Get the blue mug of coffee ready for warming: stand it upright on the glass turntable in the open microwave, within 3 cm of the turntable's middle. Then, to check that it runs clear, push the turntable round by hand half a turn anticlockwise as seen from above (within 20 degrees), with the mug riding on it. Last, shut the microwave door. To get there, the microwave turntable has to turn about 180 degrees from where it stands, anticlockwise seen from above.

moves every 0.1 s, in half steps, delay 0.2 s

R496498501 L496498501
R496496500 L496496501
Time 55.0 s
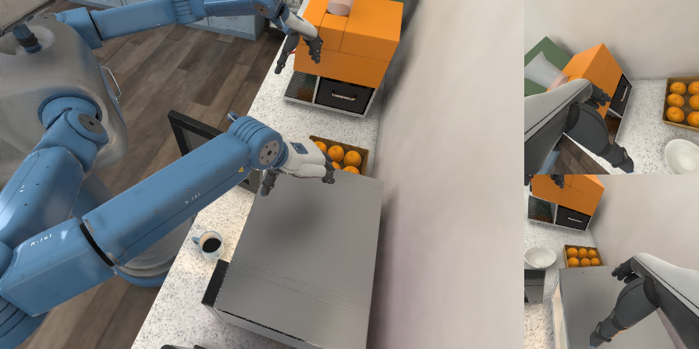C557 R528663353500600500589500546136t521485675i530648677m506649678r482650673l460647646e416600266 L538663480500600500411500454136t522516675i530351677m506351678r482350673l460353646e430643535

R496490500e511500500 L496490501e503494492
R496482501e511492500 L496482501e503486492
R496476501e511484502 L496476501e503478492
R496470501e511478502 L496470501e503474492
R496464501e511472500 L496464501e503468492
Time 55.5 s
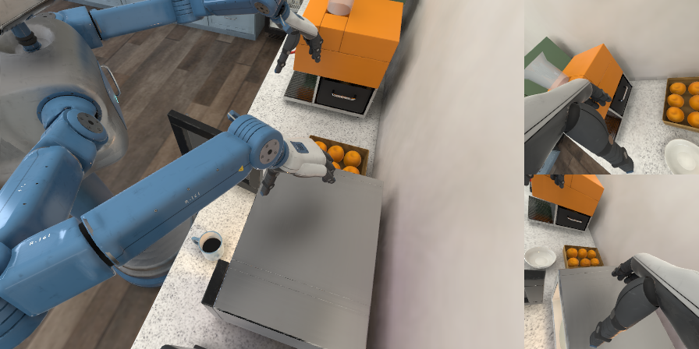C557 R528662353500600500589500546136t521485675i530648677m506649678r482650673l460647646e416598266 L538662480500600500411500454136t522516675i530351677m506351678r482350673l460353646e431641535

R496458501e511466500 L496456500e503460492
R496452500e511464500 L496452500e503458492
R496446500e511462500 L496446501e505454491
R496442501e511460502 L496444501e505450491
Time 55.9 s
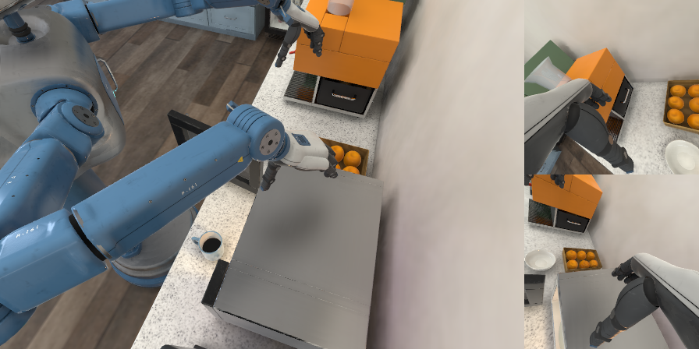C557 R528655353500600500589500546136t521485675i530648677m506649678r482650673l460647646e416592266 L538655480500600500411500453136t522516675i530351677m506351678r482350673l460353646e431635535

R496448501e511464502 L496450501e503454492
R496458501e513468501 L496458501e503462492
R496460501e513468499 L496460501e503464492
R496454501e511462500 L496454501e503458492
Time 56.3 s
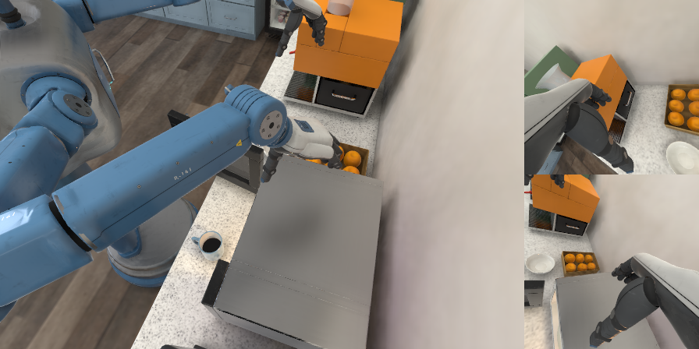C557 R528644353500600500589500546136t521485675i530648677m506649678r482650673l460647646e416582266 L538644480500600500411500453136t522516675i530351677m506351678r482350673l460353646e431625534

R496454501e511462500 L496454501e503458492
R494454502e511462502 L494454502e503458492
R494458502e511466502 L494458500e503460492
R496458500e511468500 L496458501e503460492
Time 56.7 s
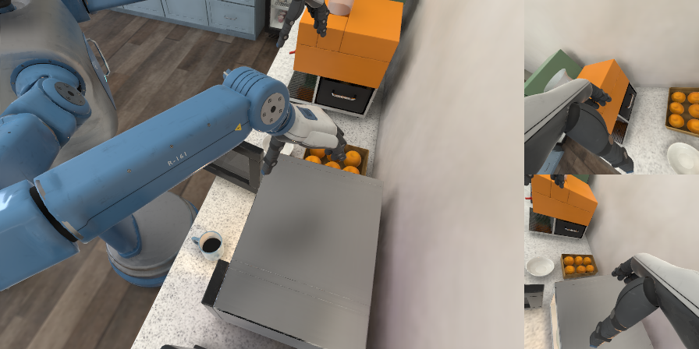C557 R528636353500600500589500546136t521485675i530648677m506649678r482650673l460647646e416574266 L539636480500600500411500453136t522516675i530351677m506351678r482350673l460353646e431616534

R496458500e513468499 L496458501e503460492
R496452501e513462499 L496454501e503458492
R496450501e513460501 L496452500e503454492
R496452501e511460502 L496452501e503454492
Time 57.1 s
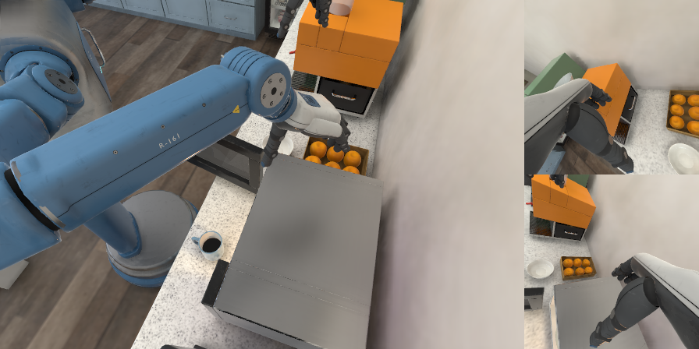C557 R528627353500600500589500546136t521485675i530648677m506649678r482650673l460647646e415566266 L538627480500600500411500453136t522516675i530351677m506351678r482350673l460353646e431608535

R494456502e511464502 L494454502e503458492
R494460502e511466502 L494460502e503464492
R496458501e513468499 L496458501e505464491
R496454500e513464499 L496454501e505458490
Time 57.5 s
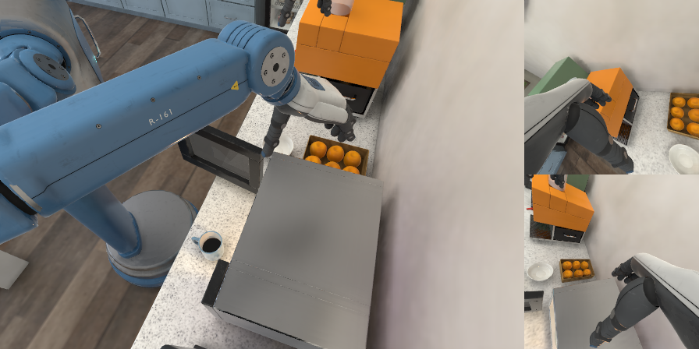C557 R528618353500600500589501546136t521485675i530648677m506649678r482650673l460647646e415556266 L538618480500600500411500453136t522516675i530351677m506351678r482350673l460353646e431598535

R496452500e513460499 L496452500e503454492
R496450500e511458502 L496452500e503452492
R494452502e513462501 L494454502e503456492
R494452502e513462501 L494450502e505456491
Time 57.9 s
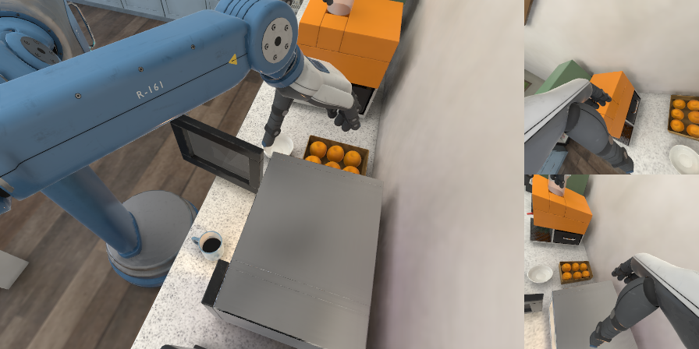C557 R528609353500600500589500546136t521485675i530648677m506649678r482650673l460647646e415547266 L539610480500600500411500453136t522516675i530351677m506351678r482350673l460353646e431590535

R496450501e513462501 L496450501e505454490
R496452501e513462501 L496452501e505456490
R496454501e513464501 L496454501e505456491
R496456501e513464501 L496456500e503458492
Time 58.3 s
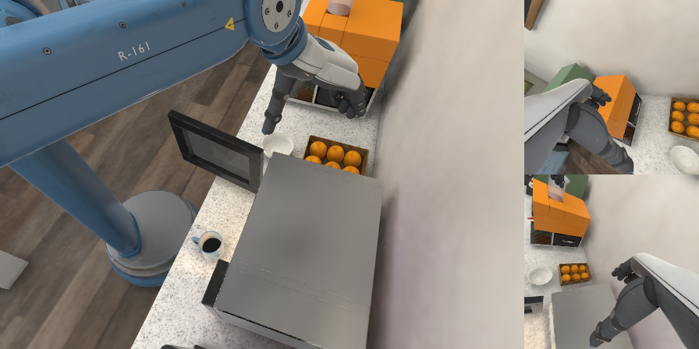C557 R528600353500600500589500546136t521485675i530648677m506649678r482650673l460647646e415538266 L538600480500600500411500453136t522516675i530351677m506351678r482350673l460353646e431580535

R496454500e513464501 L496454501e505458491
R494454500e513462501 L494454502e503458492
R494450502e513462501 L494452502e503454492
R494452502e513464501 L494454500e505456491
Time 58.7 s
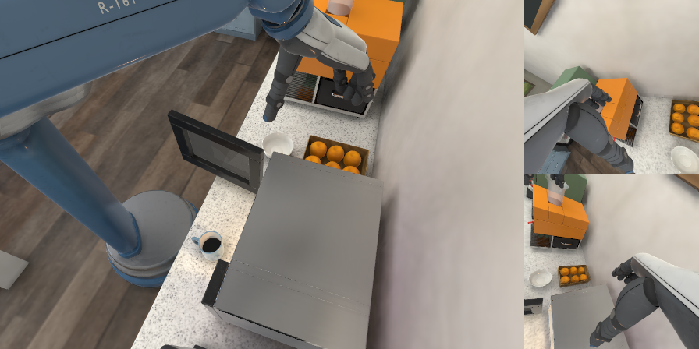C557 R528592353500600500589501546136t521485675i530648677m506649678r482650673l460647646e415529266 L539592480500600500411500454136t522516675i530351677m506351678r482350673l460353646e431571535

R496456501e513464501 L496454501e505458490
R496456501e513464501 L496456501e505458490
R496456500e513466501 L496456501e505458491
R494456500e513466501 L494458500e505460491
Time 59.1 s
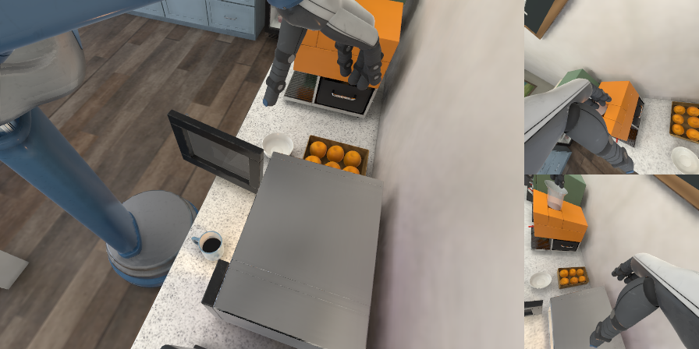C557 R528583353500600500589500546136t521485675i530648677m506649678r482650673l460647646e415520266 L538583480500600500411500453136t522516675i530351677m506351678r482350673l460353646e431562535

R494456502e513464501 L494454500e505458491
R494454502e513464501 L494454502e505458491
R494456502e515466500 L494456502e505458490
R494460502e515466500 L494462502e503460492
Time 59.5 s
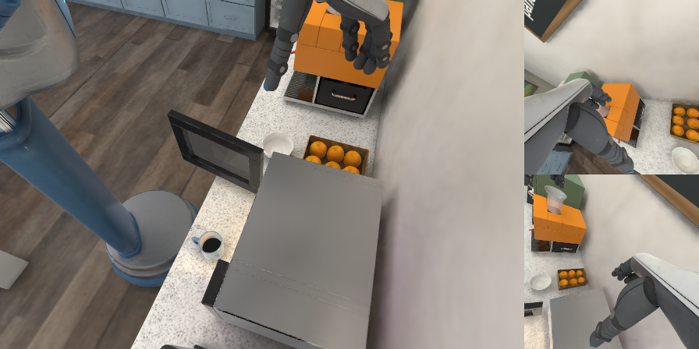C557 R528573353500600500589500546136t521485675i530648677m506649678r482650673l460647646e415511266 L538574480500600500411500453136t522516675i530351677m506351678r482350673l460353646e430554535

R496466501e515464500 L496466501e503464492
R496474500e513474501 L496474501e505472491
R496480500e513488501 L496480500e505482490
R496488500e513500501 L496488500e505490490
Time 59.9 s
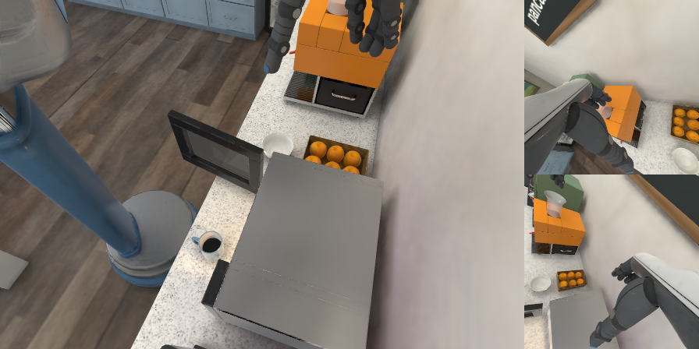C557 R528566353500600500589500546136t521485675i530648677m506649678r482650673l460647646e415502266 L538566480500600500411500453136t522516675i530351677m506351678r482350673l460353646e430545535

R496490501
L494496502
hold
hold
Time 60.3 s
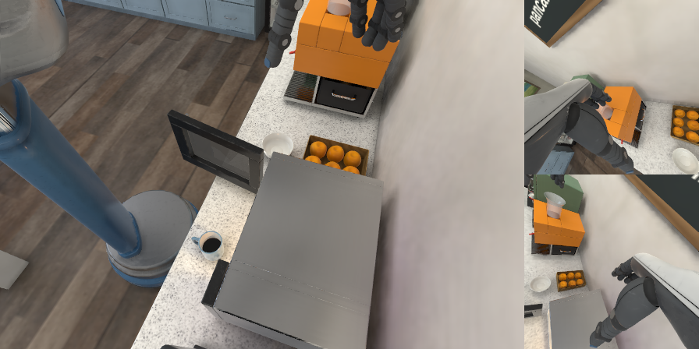C557 R528563353500600500589500546136t521485675i530648677m506649678r482650673l460647646e415499266 L539563480500600500411500453136t522516675i530351677m506351678r482350673l460353646e430543535

hold
R499508496506498504500
R503522492512496508500
R509542486520496514500
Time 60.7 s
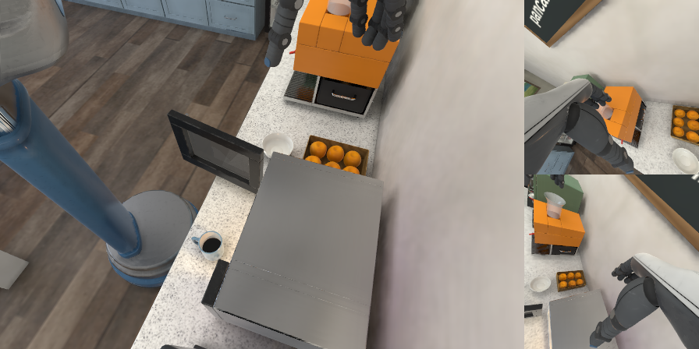C557 R528563353500600500589500546136t521485675i530648677m506649678r482650673l460647646e415499266 L538563480500600500411500453136t522516675i530351677m506351678r482350673l460353646e430543535

R512558482526496518500
R508576482528500523500
R502586484527506526500
R492594490525512527500
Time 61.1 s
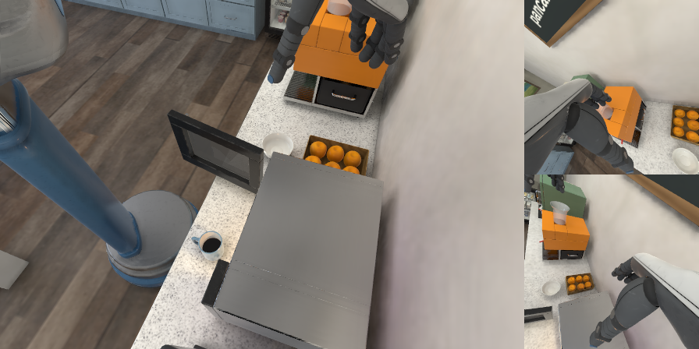C557 R529572351490599513587502549136t521484675i530648677m506649678r482650673l460647646e418508264 L538563480500600500411500453136t522516675i530351677m506351678r482350673l460353646e430543535

R481598495525518525500 L493496505
R470600499519526521500
R463598499515532516500
R457592500511536511500
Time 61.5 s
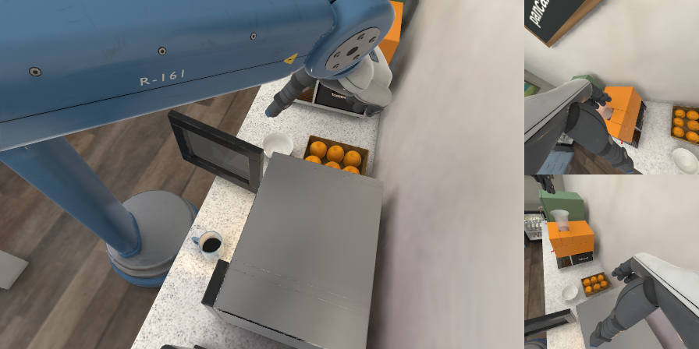C557 R529591349474591533589510544136t521484675i530648677m506649678r482650673l460647646e421516262 L539564480500600500411500453136t522516675i530351677m506351678r482350673l460353646e430543535

R455586500509538507500e497466508
R455578500507540502500e501456514
R456570502504538499500e510452520
R465548503501528497500e520458522
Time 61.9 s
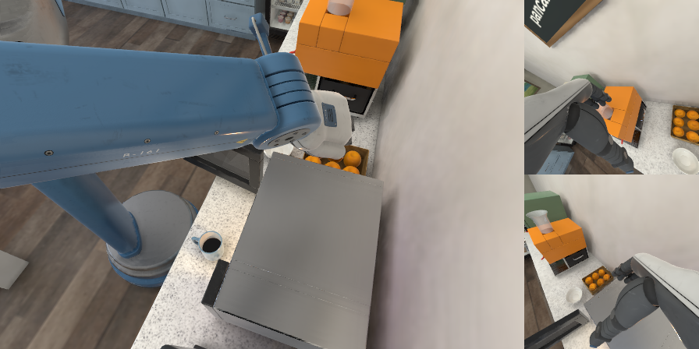C557 R522609350474585546595516525136t521484675i530649677m506649678r482650673l460647646e418512263 L538563481500600500412500453136t522516675i530351677m506351678r482350673l460353646e430543535

R477524502500516496500e527464524
R488510503499508496500e528474521
R487508505499506498500e528476521
R486506503502506499500e535466529
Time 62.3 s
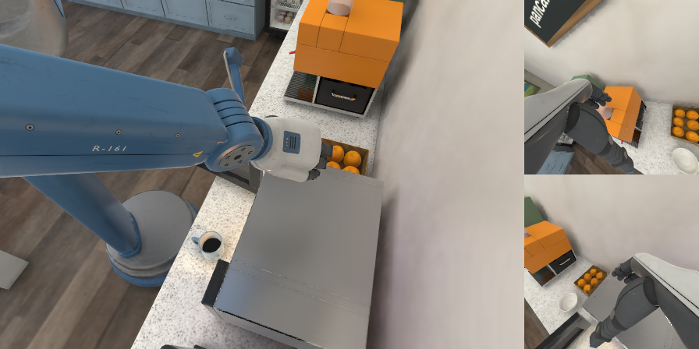C557 R516622350487583554599514502136t521484675i530649677m506649678r482650673l460647646e419501267 L538563480500600500411500454136t522516675i530351677m506351678r482350673l460353646e430543535

R484508502502506499500e544456541
R486510501499506498500e553454548
R487510505499506498500e556462549
R489508504501506497500
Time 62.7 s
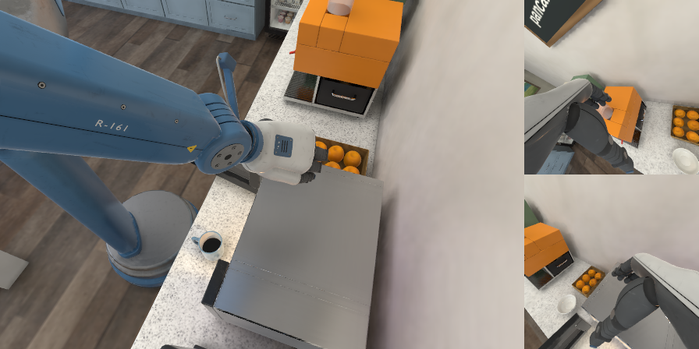C557 R514625350490583555599513498136t521484675i530649677m506649678r482650673l460647646e425491274 L539563480500600500412500453136t522516675i530351677m506351678r482350673l460353646e430543535

R489510504502508499500
R487510501499508498500
R481518501501512497500
R471532503502518493500e554506533
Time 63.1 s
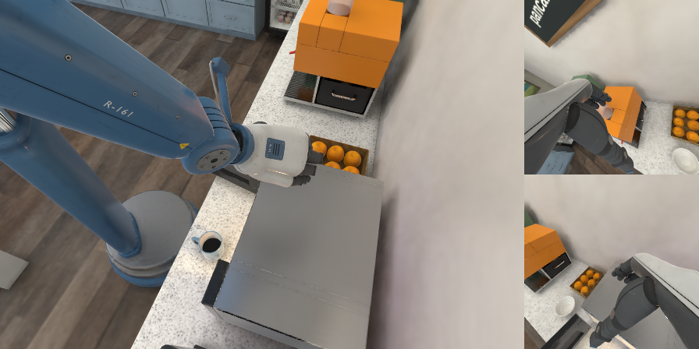C557 R513627351494583556599512493136t521484675i530649677m506649678r482650673l460647646e434483283 L539563480500600500412500453136t522516675i530351677m506351678r482350673l460353646e430543535

R461546505503526490500e561526525
R454554503502532489500e565548513
R448562503503534486500
R446566504502536484500
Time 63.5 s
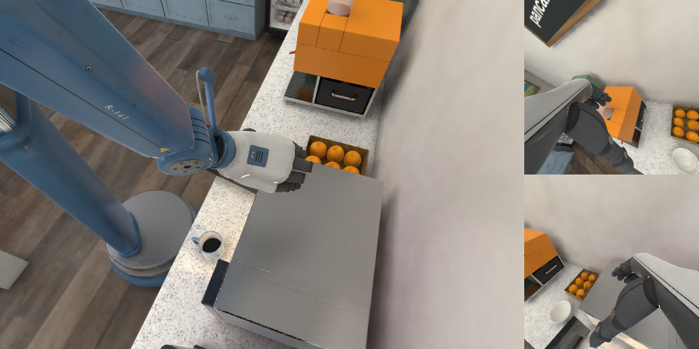C557 R509634352505582557598508481136t521484675i530649677m506649678r482650673l460647646e444482291 L538563480500600500411500453136t522516675i530351677m506351678r482350673l460353646e430543535

R446564504504536483500
R446562504504532483500e514650443
R446562504506530483500e507658446
R449556507507528484500e491660450
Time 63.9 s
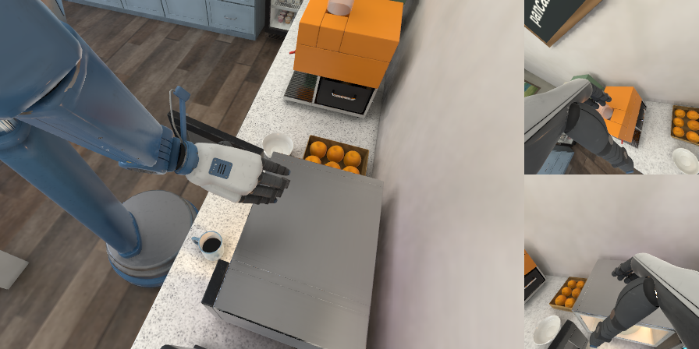C557 R500646352528579554590497457136t521484675i530649677m506649678r482650673l460647646e453501285 L539563480500600500411500453136t522516675i530351677m506351678r482350673l460353646e430543535

R455548507505524485500e469650448
R460542507506522487500e450642449
R462540506506520487500e429638450
R463538504506520487500e411638453
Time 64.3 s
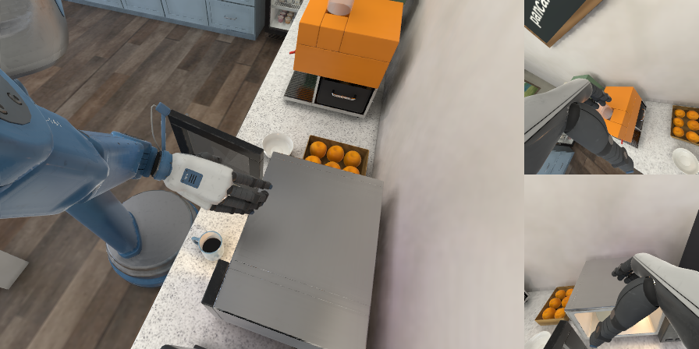C557 R493657352545574549580490441136t521484675i530649677m506649678r482650673l460647646e451532275 L539563480500600500411500453136t522516675i530351677m506351678r482350673l460353646e430543535

R464536501506518487500e402630463
R465536499506518487500e398620471
R464538501506518487500
R462542502506520487500
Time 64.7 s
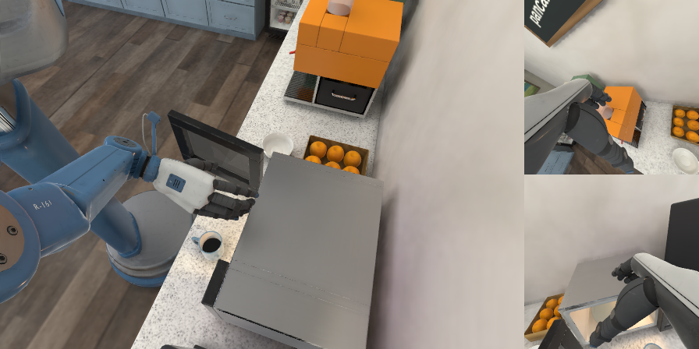C557 R485666352560568542568484429136t521484675i530649677m506649678r482650673l460647646e434560265 L538563480500600500411500453136t522516675i530351677m506351678r482350673l460353646e430543535

R458544503508522486500
R454548503507524484500
R449556501508526482500
R444562500510528481500
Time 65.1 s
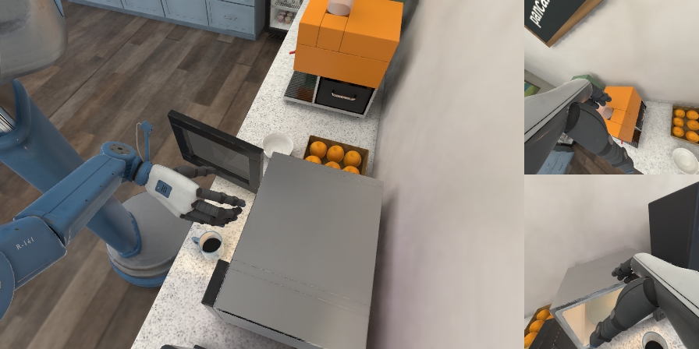C557 R479674351571560535556481419136t521484675i530649677m506649678r482650673l460647646e413585263 L538563480500600500411500454136t522516675i530351677m506351678r482350673l460353646e430543535

R439570498512530480500
R435574498512532482500e408606566
R434578496512534482500e415598574
R435580493512534482500e423590577
